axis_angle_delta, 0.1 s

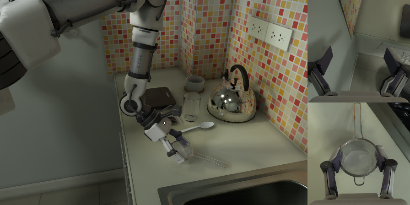R 424 -432 36, 19 -69 -70, -96 -27 0, 63. L 657 262 267, 64 -38 -67, -55 -84 -4, 96. Camera -71 -660 537, 71 48 -51, 55 -84 -2

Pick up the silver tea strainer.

right position: 0.1 0.8 2.5; rotation: 0.00 0.03 1.00 2.0; gripper: 5.3
left position: 0.0 0.0 0.0; rotation: 0.11 -0.99 0.12 0.1
